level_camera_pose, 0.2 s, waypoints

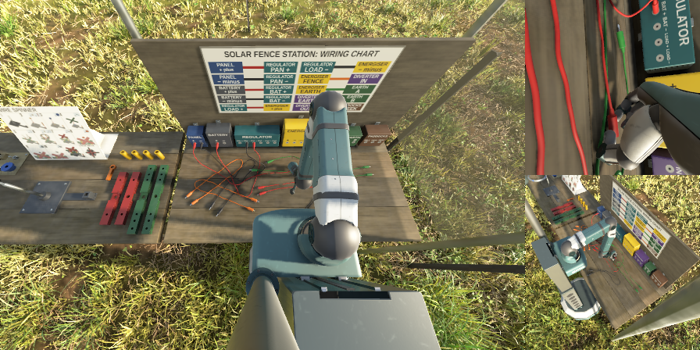R 204 901 468, 45 85 29, -54 0 84, 8, tips 17 30 104, 18 62 105, 7 43 71. Base. Head 0 64. Camera 899, 0 90 44, 100 0 0
R551725367545585529446500584008t500500500i500500500m500500500 B500500500 E500500

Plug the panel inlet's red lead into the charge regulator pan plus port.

R551726367545585529446500584011t500497502i499503503m500500498
